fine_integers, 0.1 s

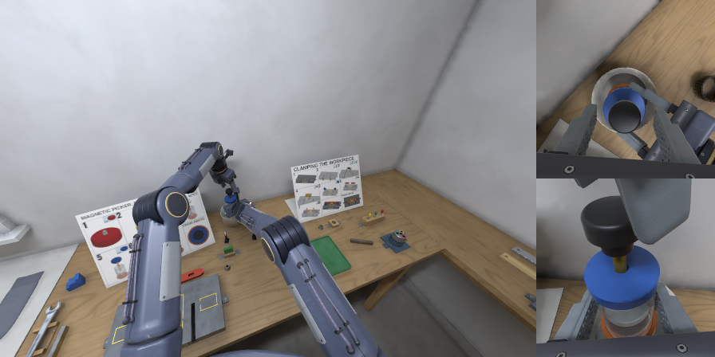R 704 237 113, 72 49 -50, 56 -83 0, 56. L 708 238 221, 23 -12 -97, -46 -89 0, 58. Base. Camera 63 8 748, 81 6 -59, 7 -100 0
70376,23720,11314,-23794,-7307,-13767,5620,70786,23833,22095,29708,-7172,3942,5816,0,0,0

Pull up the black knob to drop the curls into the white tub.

70460,23625,10408,-23794,-7301,-13772,4842,70750,23826,19784,29711,-7166,3944,5866,2,-2,-1
